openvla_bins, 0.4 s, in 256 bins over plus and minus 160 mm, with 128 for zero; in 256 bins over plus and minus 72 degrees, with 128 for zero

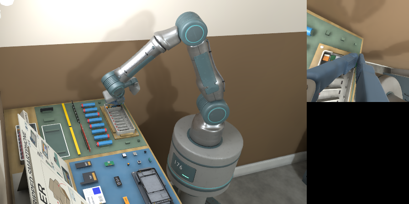R -155 -6 1635, 3 28 96, 92 -39 8, 2. Base. Camera 958, 13 -82 -55

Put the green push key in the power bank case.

130 129 128 128 128 128 0 128 128 128
